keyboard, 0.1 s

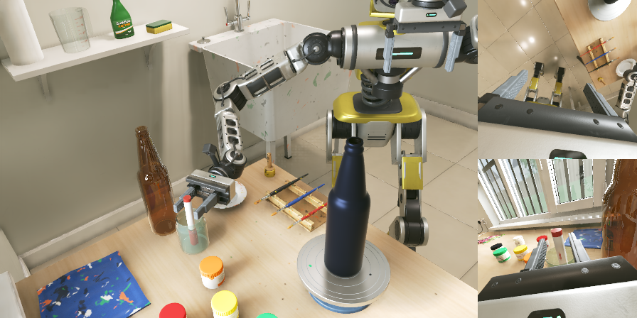R -158 567 661, -47 -5 -88, -88 -2 47, 44. L 344 314 774, 0 100 0, -99 0 14, 110. Camera 1430, -4 55 83, 100 8 0

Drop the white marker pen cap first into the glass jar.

R> d5 r6 w9
